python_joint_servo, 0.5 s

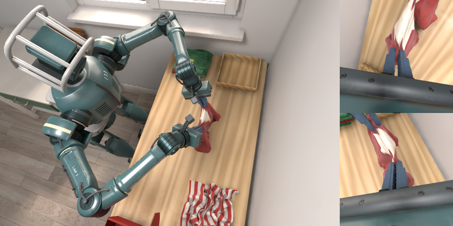R joints 100 38 -91 95 -78 49 -25, 553 -33 272, 34 62 -71, 94 -25 23, 3. L joints 107 29 -93 92 -91 80 -18, 548 83 273, 37 -11 -92, -92 -16 -35, 8. Torso joints 357. Base. Camera 627 -311 1045, -25 37 -89, 94 29 -14
right.servo_j([1.741, 0.660, -1.593, 1.654, -1.362, 0.858, -0.429])
right.gripper.move(0.003)
left.servo_j([1.868, 0.507, -1.620, 1.600, -1.593, 1.391, -0.323])
left.gripper.move(0.008)
torso.move(0.357)
base.move(0.000, 0.000, 0.000)

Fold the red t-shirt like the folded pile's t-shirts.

right.servo_j([1.839, 0.732, -1.642, 1.939, -1.534, 0.782, -0.090])
right.gripper.move(0.002)
left.servo_j([1.945, 0.605, -1.614, 1.873, -1.617, 1.473, -0.127])
